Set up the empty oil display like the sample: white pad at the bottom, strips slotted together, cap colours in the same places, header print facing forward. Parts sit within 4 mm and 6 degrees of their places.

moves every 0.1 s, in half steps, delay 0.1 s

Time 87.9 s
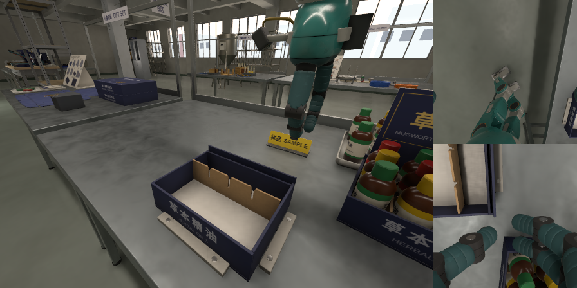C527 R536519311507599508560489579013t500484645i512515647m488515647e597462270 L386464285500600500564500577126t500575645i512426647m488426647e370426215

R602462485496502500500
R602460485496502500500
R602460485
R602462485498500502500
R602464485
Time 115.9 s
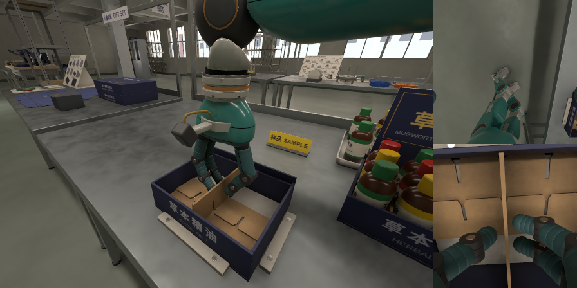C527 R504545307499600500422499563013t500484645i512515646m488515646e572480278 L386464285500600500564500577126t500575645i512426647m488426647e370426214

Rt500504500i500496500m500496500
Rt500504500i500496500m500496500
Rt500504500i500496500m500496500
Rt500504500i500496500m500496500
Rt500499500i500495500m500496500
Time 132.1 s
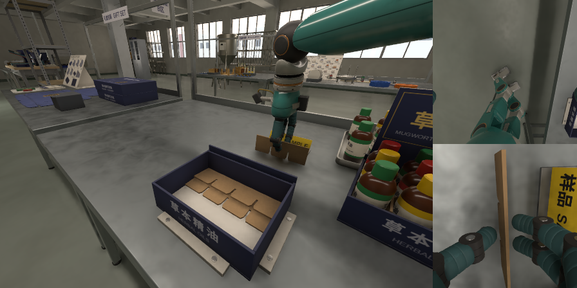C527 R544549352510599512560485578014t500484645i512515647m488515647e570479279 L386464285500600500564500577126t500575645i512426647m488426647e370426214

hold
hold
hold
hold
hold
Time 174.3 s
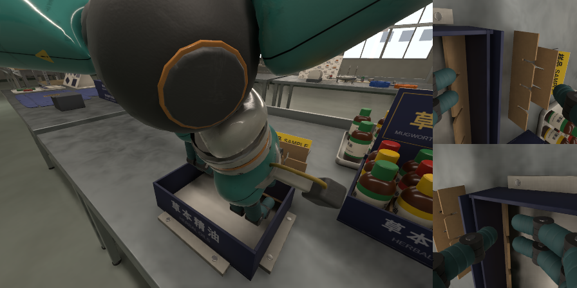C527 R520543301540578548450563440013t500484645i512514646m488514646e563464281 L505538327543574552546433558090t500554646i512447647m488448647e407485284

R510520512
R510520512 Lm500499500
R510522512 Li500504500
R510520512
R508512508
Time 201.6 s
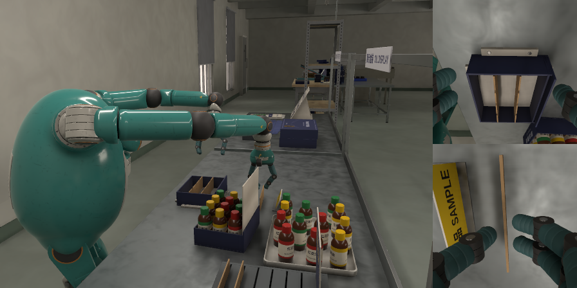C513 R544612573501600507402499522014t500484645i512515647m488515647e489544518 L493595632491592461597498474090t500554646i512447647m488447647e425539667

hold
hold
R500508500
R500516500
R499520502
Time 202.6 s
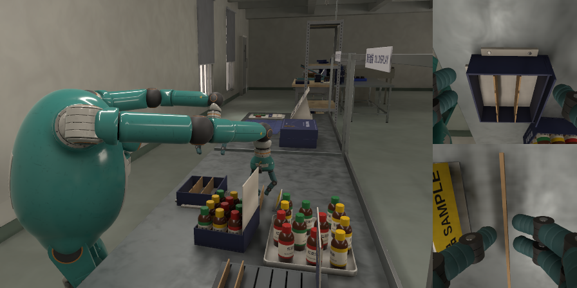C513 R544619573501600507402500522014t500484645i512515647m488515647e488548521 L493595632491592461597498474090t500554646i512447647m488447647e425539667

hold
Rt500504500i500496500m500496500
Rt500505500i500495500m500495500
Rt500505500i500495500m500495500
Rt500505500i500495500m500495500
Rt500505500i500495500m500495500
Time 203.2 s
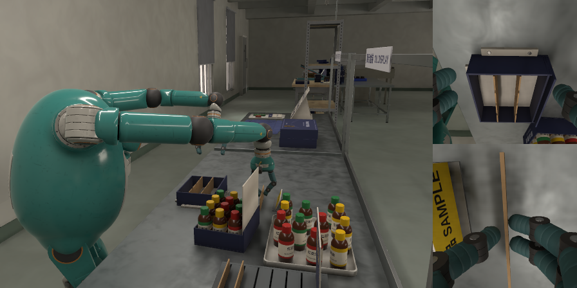C513 R544619573501600507402500522006t500488645i512511647m488511647e488548521 L493595632491592461597498474090t500554646i512447647m488447647e425539667

Rt500505500i500495500m500495500
Rt500503499i500497499m500497499
Rt500511495i500492496m500492496
Rt500518489i500486492m500486492
Rt500520488i500484492m500484492
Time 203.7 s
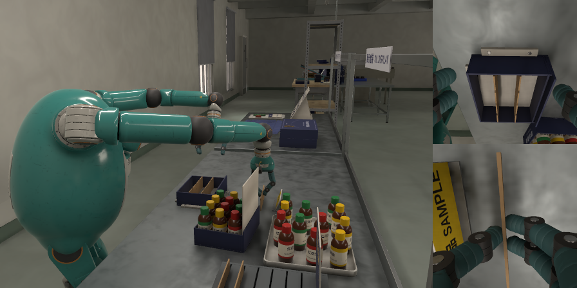C513 R544619573501600507402500522000t500491646i512507647m488508647e488548521 L493595632491592461597498474090t500554646i512447647m488447647e425539667

Rt500520489i500484492m500484492
hold
hold
R497484501
R493468501
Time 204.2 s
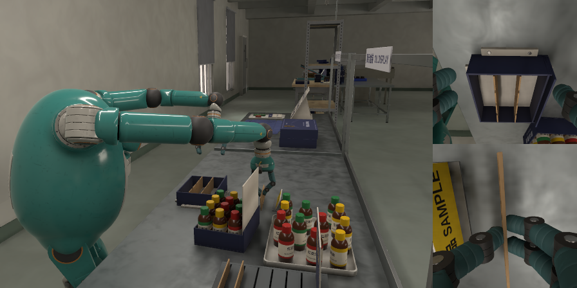C513 R544618573501600507402500522000t500493645i512507646m488507646e488548521 L493595632491592461597498474090t500554646i512447647m488447647e425539667

R490458502500502500500
R485458504501506503500
R479452507502516505500e506466483
R471446510503524508500
R462444510502530510500
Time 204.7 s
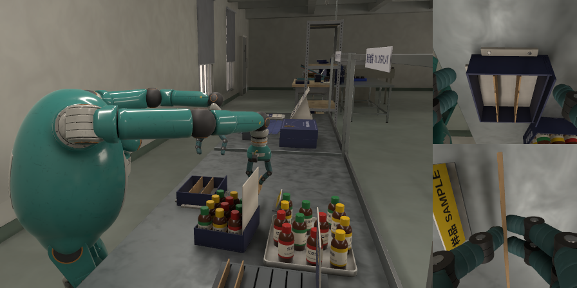C513 R540606575500600508404498529000t500493645i512507646m488507646e490542516 L493595632491592461597498474090t500554646i512447647m488447647e425539667

R456450512503534508500
R454466513504536506500
R454484513503538504500
R454496513502538501500
R454498513500538500500e502482483
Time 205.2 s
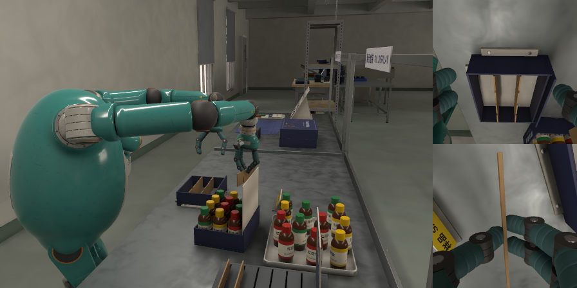C513 R528597578498599510419492558000t500493645i512507646m488507646e491535509 L493595632491591461597498474090t500554646i512447647m488447647e425539667

R454498513500540500500
R454498513500540500500
R454498513501538503500
R454498511501538503500
R454498511500540500500
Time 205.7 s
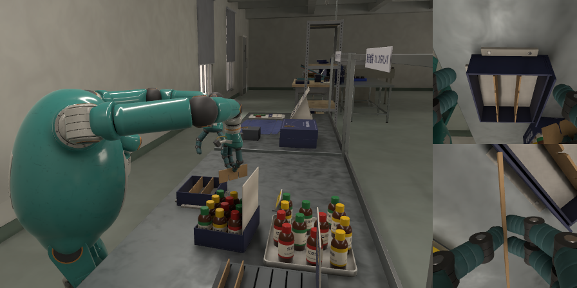C513 R515597582501599511444492583000t500493645i512507646m488507646e491531505 L493595632491591461597498474090t500554646i512447647m488447647e425539667

R454498513500540500500
R454498513500538500500e496482507
R454498513500538500500
R454498513502538501500
R452502512501538503500
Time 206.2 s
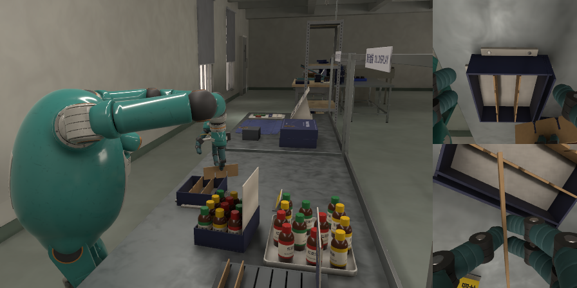C513 R503596585505599509477492597000t500493645i512507646m488507646e491527507 L493595632491592461597498474090t500554646i512447647m488447647e425539667

R451502514500538500500
R451504514499538497500
R454506513501538498500
R456506512500534500500
R467508508500526500500e494492522
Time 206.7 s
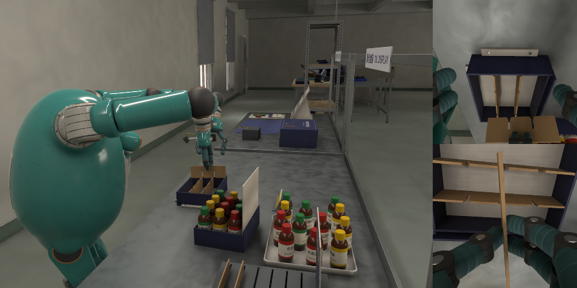C513 R490597589509599507511492599000t500493645i512507646m488507646e490526511 L493595632491592461597498474090t500554646i512447647m488447647e425539667

R477512506501518498500
R485518504499510497500
R493522501499504497500
R498516499
hold
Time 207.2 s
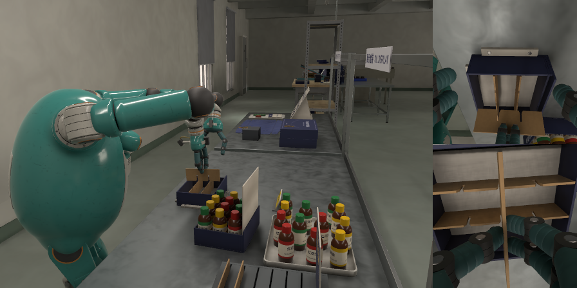C513 R486602590512599505523492597000t500493645i512507646m488507646e489526515 L493595632491591461597498474090t500554646i512447647m488447647e425539667

hold
hold
R499504502
R499508502499500502500
R496510503
R497508501499500502500
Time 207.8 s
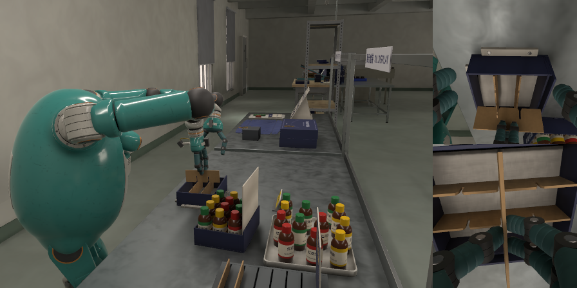C513 R486603590511599505523493597000t500493645i512507646m488507646e489527516 L493595632491592461597498474090t500554646i512447647m488447647e425539667

R497504501
hold
R500500500
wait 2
R500504500
R500506500
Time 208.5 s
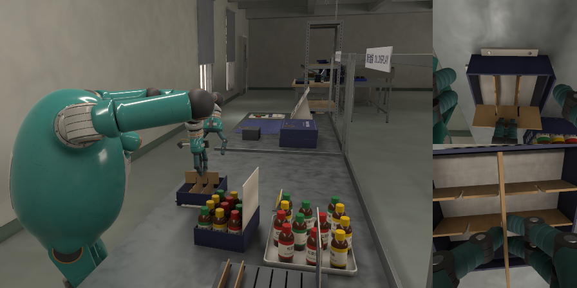C513 R485604590510599505523493597000t500493645i512507646m488507646e489528516 L493595632491592461597498474090t500554646i512447647m488447647e425539667

R498506499502500501500
hold
R500502500
R500502500
hold
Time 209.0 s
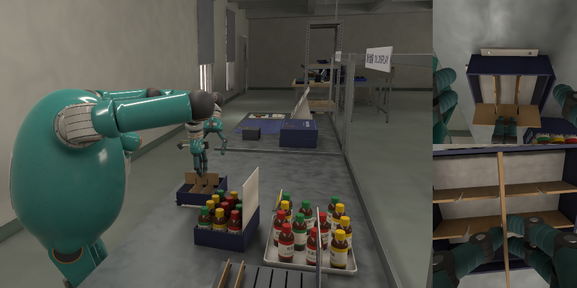C513 R485605590510599505523492597000t500493645i512507646m488507646e489528516 L493595632491592461597498474090t500554646i512447647m488447647e425539667

hold
hold
hold
R499500502499500502500
hold
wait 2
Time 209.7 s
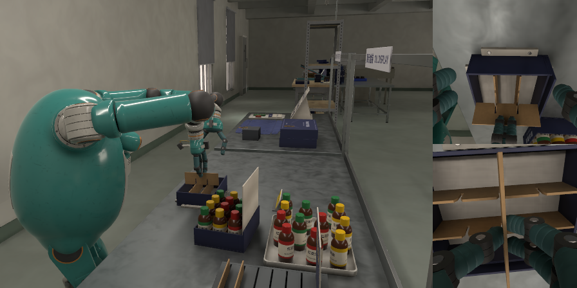C513 R485605590509599505523493597000t500493645i512507646m488507646e489529516 L493595632491592461597498474090t500554646i512447647m488447647e425539667

hold
R501502498
R501504498
R501504498
R500504500
hold
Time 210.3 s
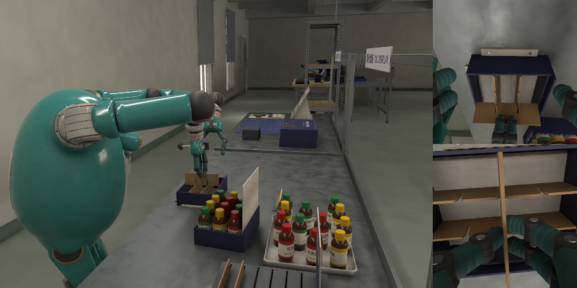C513 R485606590509599505523493597000t500493645i512507646m488507646e489529516 L493595632491592461597498474090t500554646i512447647m488447647e425539667

R500502500501500503500
hold
hold
R500500500
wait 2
R500504500
R500506500
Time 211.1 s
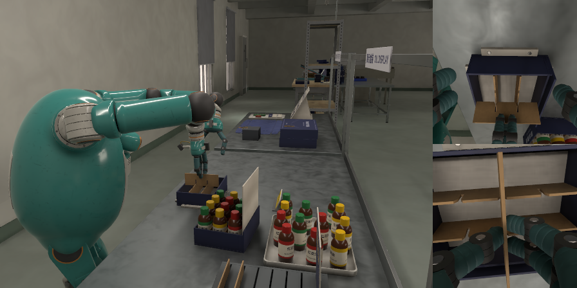C513 R485606590508600505523493597000t500493645i512507646m488507646e489530515 L493595632491592461597498474090t500554646i512447647m488447647e425539667

R500508500
R502508501501500503500
R502508501
R500508500
hold
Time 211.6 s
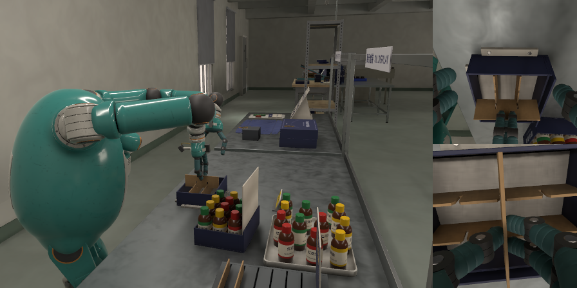C513 R485608590507600506523493597000t500493645i512507646m488507646e490531515 L493595632491592461597498474090t500554646i512447647m488447647e425539667

R500502500
hold
hold
R500504500
R500508500
R500510500
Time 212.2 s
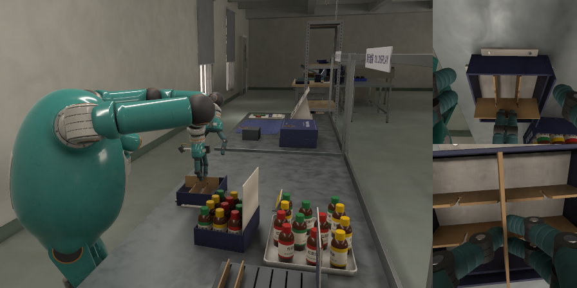C513 R485609590507600506523493597000t500493645i512507646m488507646e490532515 L493595632491592461597498474090t500554646i512447647m488447647e425539667

R500510500
R500510500
R500510500
R500510500
R500510500
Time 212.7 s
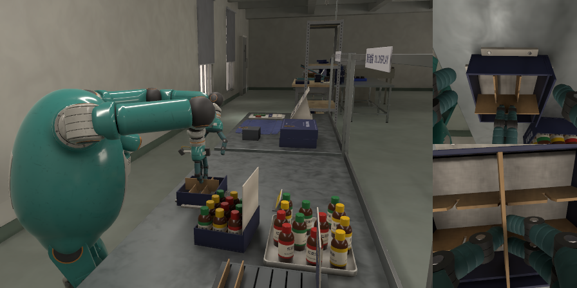C513 R485612590507600506523493597000t500493645i512507646m488507646e490533516 L493595632491592461597498474090t500554646i512447647m488447647e425539667

hold
hold
hold
R500506500
R500512500
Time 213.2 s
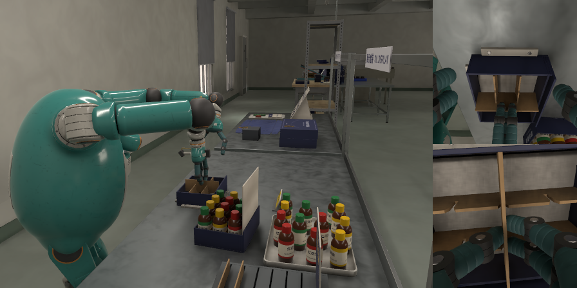C513 R485613590507600506523493597000t500493645i512507646m488507646e490534516 L493595632491592461597498474090t500554646i512447647m488447647e425539667

R500516500
R500514500
R500512500
R500512500
R500508500
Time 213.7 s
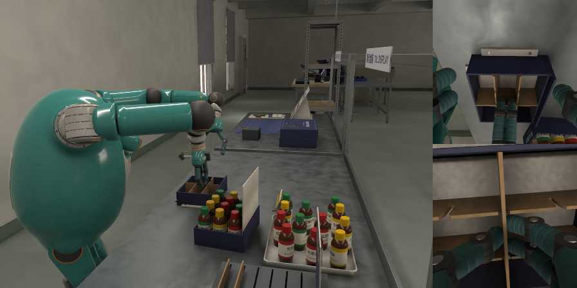C513 R485617590507600506523493597000t500493645i512507646m488507646e489536516 L493595632491592461597498474090t500554646i512447647m488447647e425539667

Rt500518490i500483491
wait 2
Rt500510496i500491497m500492497
Rt500501500i500500501m500500501
Rt500499500i500502500m500501500
Rt500497500i500503500m500503500
Rt500496499i500503499m500503499
Rt500494500i500506500m500506500
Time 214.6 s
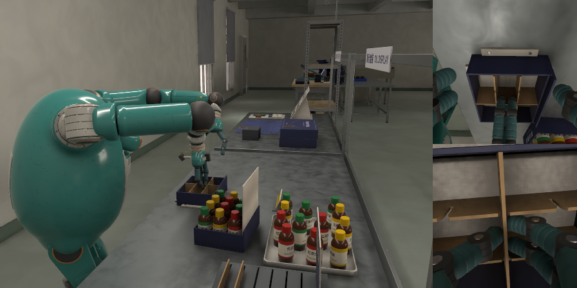C513 R485617590507600506523493597001t500491645i512509647m488509647e489537516 L493595632491591461597498474090t500554646i512447647m488447647e425539667

Rm500505500
hold
hold
Rt500499500
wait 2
R500478500e500480500
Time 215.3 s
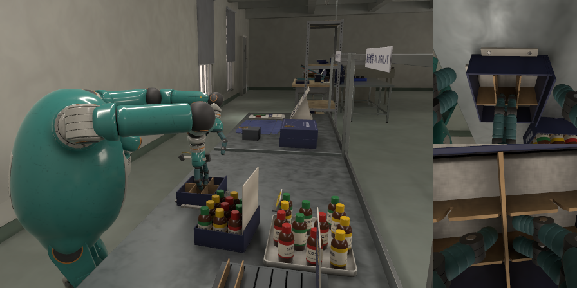C513 R485618590507600506523493597013t500484645i512515647m488515647e489537516 L493595632491592461597498474090t500554646i512447647m488447647e425539667

R500454500
R502436496501502498500
R503434484500506500500
R511442450499516502500
R521454417499526502500
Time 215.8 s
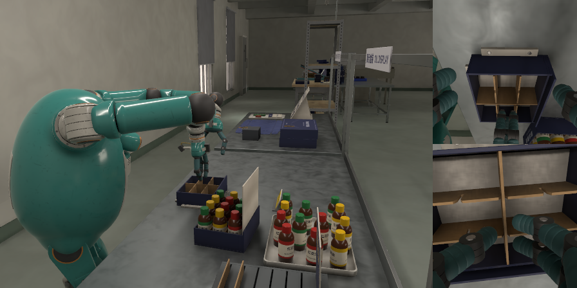C513 R485606589507600506525492596014t500484645i512515647m488515647e490529514 L493595632491592461597498474090t500554646i512447647m488447647e425539667

R524462396499532502500e507464401
R525464394501532503500e499464397
R523466395500532504500
R523466395498532504500
R525466394499532502500
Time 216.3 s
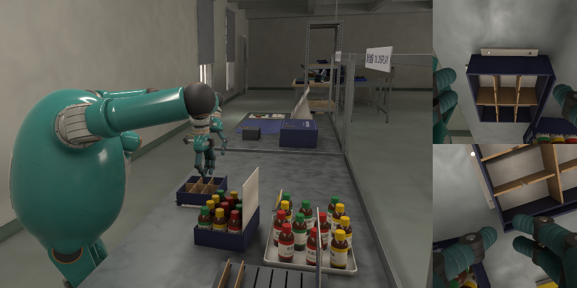C513 R491595563507600505550493586014t500484645i512515647m488515647e490520488 L493595632491591461597498474090t500554646i512447647m488447647e425539667

R525466394499532502500
R525466394498534504500e461476403
R524464396498534504500e455476406
R524464396499532502500e450482411
R524466396499532502500e448490416
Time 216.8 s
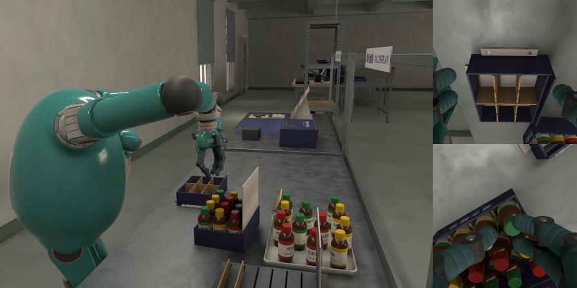C513 R497585534506600503574494567014t500484645i512515647m488515647e481515461 L493595632491592461597498474090t500554646i512447647m488447647e425539667

R525464394499532502500e442490423
R523464393498532504500e440486432
R525468394498532504500e441494438
R525470394499534502500e442498445
R524482392499534502500
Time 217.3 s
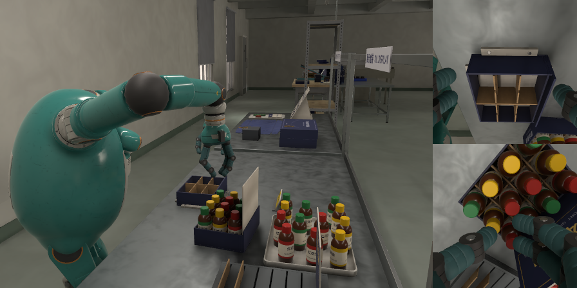C513 R503576506504600501591496542014t500484645i512515647m488515647e465512440 L493595632491592461597498474090t500554646i512447647m488447647e425539667

R527490391499534502500
R525502390498534504500
R526510393499534502500
R524534398499530502500
R521558408499528502500
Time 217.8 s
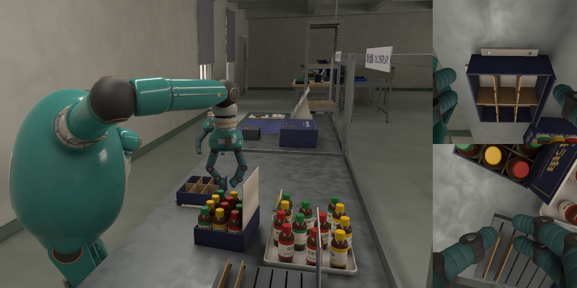C513 R510574477502600501599498512014t500484645i512515647m488515647e451513429 L493595632491591461597498474090t500554646i512447647m488447647e425539667

R518570413497526501500
R519572416497526501500
R517570419500524500500
R516566427500522500500
R511552441500518500500
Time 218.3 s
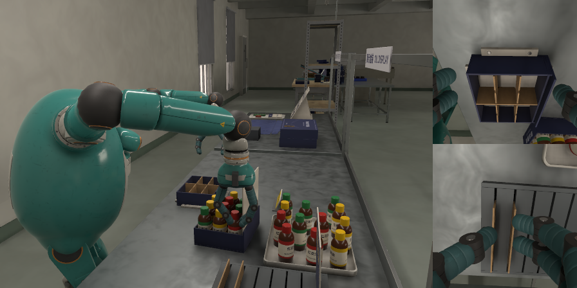C513 R515592453500600500599500487014t500484645i512515647m488515647e447516426 L493595632491592461597498474090t500554646i512447647m488447647e425539667

R510538458500514500500
R504520478
hold
R500500500
hold
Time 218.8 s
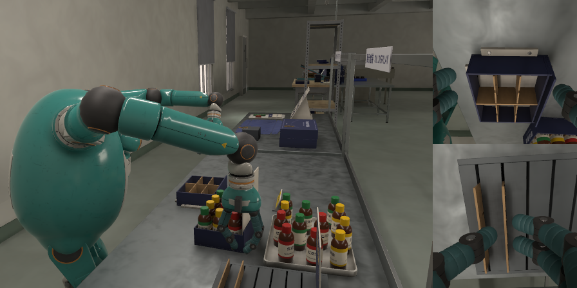C513 R517600443500600500597500477014t500484645i512515647m488515647e448518426 L493595632491592461597498474090t500554646i512447647m488447647e425539667

R501502498
R498514490
R495528479
R491540469
R491546464
R493546470
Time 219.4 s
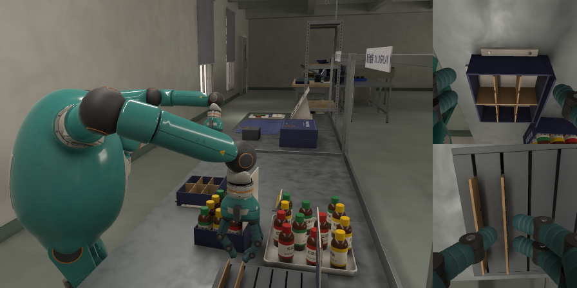C513 R516605439500600500597500477014t500484645i512515647m488515647e448518426 L493595632491592461597498474090t500554646i512447647m488447647e425539667

R495540482
R497534492
R499530497
R500518500
hold
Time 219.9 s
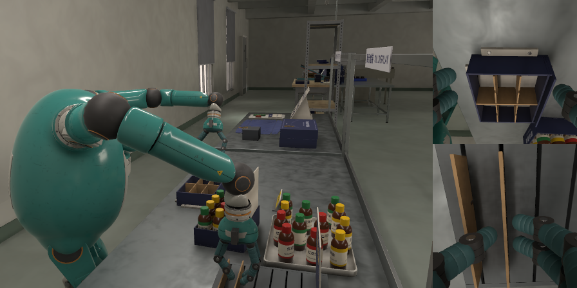C513 R515616435500600500597500477014t500484645i512515647m488515647e450521426 L493595632491592461597498474090t500554646i512447647m488447647e425539667

R500500500
Rt500503500i500496500m500496500
Rt500504500i500495500m500495500
Rt500504500i500495500m500495500
Rt500504500i500495500m500495500
Rt500504500i500495500m500495500
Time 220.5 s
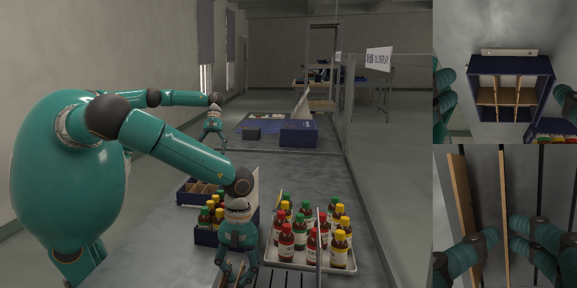C513 R515617435500600500597500477006t500487645i512511647m488511647e450521426 L493595632491592461597498474090t500554646i512447647m488447647e425539667

Rt500504500i500495500m500495500
Rt500500501i500498500m500498500
Rt500507497i500494497m500494497
Rt500515492i500488494m500489494
Rt500521488i500484492m500485492
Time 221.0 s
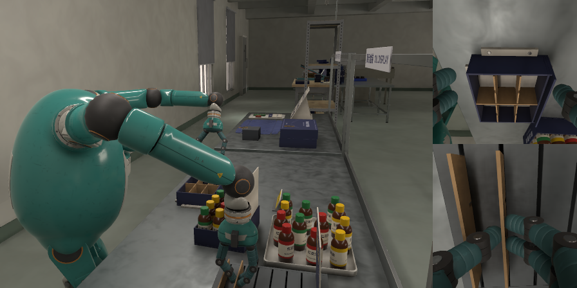C513 R515617435500600500597500477000t500490646i512507647m488507647e450521426 L493595632491592461597498474090t500554646i512447647m488447647e425539667

Rt500519489i500485492
R500496500t500519489i500484492m500485492
R500480500t500519490m500485493
R500462500
R500448504
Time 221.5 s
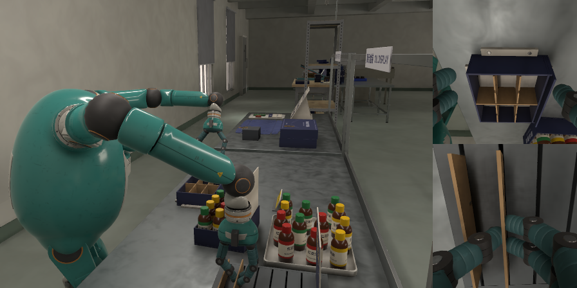C513 R515615435500600500597500477000t500492644i512506646m488506646e450521426 L493595632491591461597498474090t500554646i512447647m488447647e425539667

R498442508499498502500
R498430526500494500500
R495420542500490500500
R491412554500486500500
R491408556500484500500
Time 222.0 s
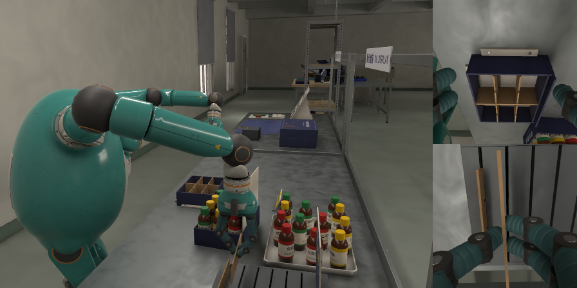C513 R514598440501600500598499481000t500492644i512506646m488506646e445517425 L493595632491592461597498474090t500554646i512447647m488447647e425539667

R491408558500484500500
R492408556500484500500
R491410558500484500500
R491414563500484500500
R487430576500480500500
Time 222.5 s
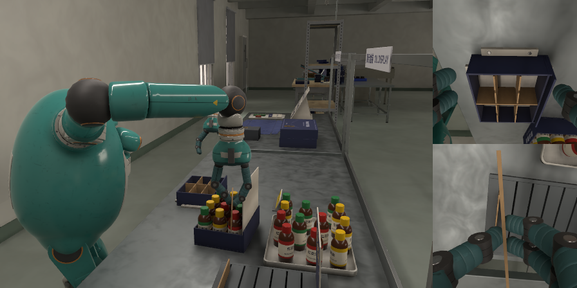C513 R511573455501600500600499496000t500492644i512506646m488506646e443514425 L493595632491592461597498474090t500554646i512447647m488447647e425539667

R485448589500476500500
R485472599501474498500e534490526
R484490606501472498500e540486528
R482498609501472498500
R481504607500472500500
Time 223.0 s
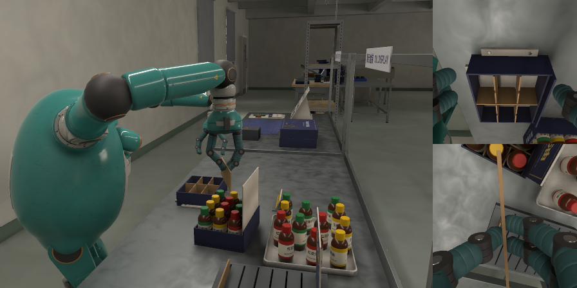C513 R508561479503600500598497518000t500492644i512506646m488506646e451511430 L493595632491592461597498474090t500554646i512447647m488447647e425539667

R482512605500470500500
R482518605501470498500
R482526605503472499500
R483530603503472499500e554498558
R483532603501472498500e553498564
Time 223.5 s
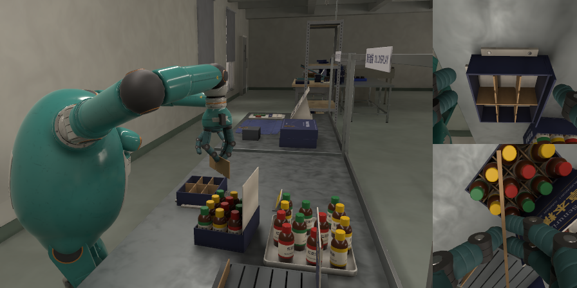C513 R503565508504600500590496544000t500492644i512506646m488506646e466510442 L493595632491592461597498474090t500554646i512447647m488447647e425539667

R483532603501472498500e552500570
R483532603501472498500
R482536600501472498500
R484532601501472498500
R482532600501472498500
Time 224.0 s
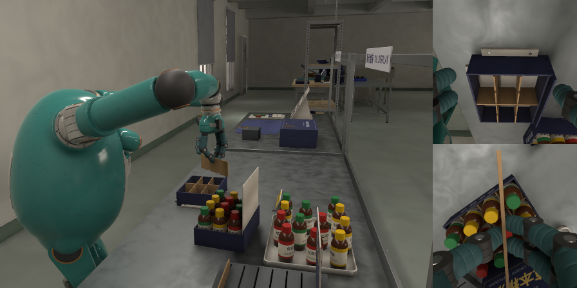C513 R499574536505600501575495565000t500492644i512506646m488506646e480511462 L493595632491592461597498474090t500554646i512447647m488447647e425539667

R481534602501472498500
R481534602501472498500e527516594
R484534601501472498500e519514596
R484532601501474498500
R484532601501474498500
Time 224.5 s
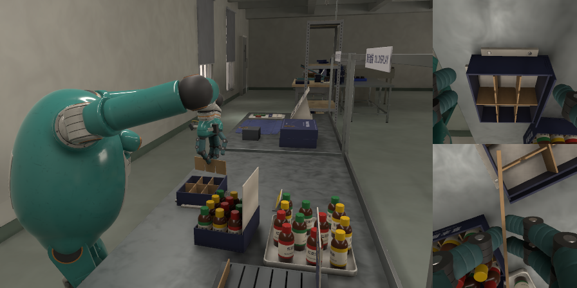C513 R494583563506600502556495583000t500492644i512506646m488506646e489516488 L493595632491592461597498474090t500554646i512447647m488447647e425539667

R482534600501472498500
R482534600501472498500
R482532600501472498500e487524594
R484536592502474496500e482524587
R487538581502478496500e482528573
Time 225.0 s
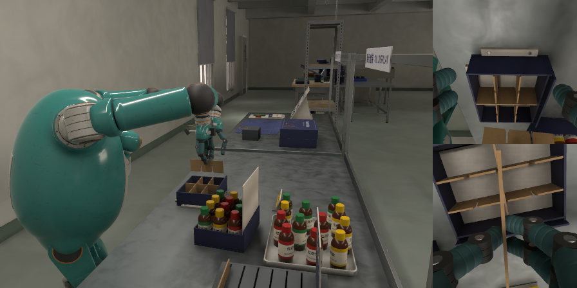C513 R490592590506600504533495594000t500492644i512506646m488506646e489523514 L493595632491592461597498474090t500554646i512447647m488447647e425539667

R492544547503486499500e487530545
R497546516
R500526500
R498512499
hold
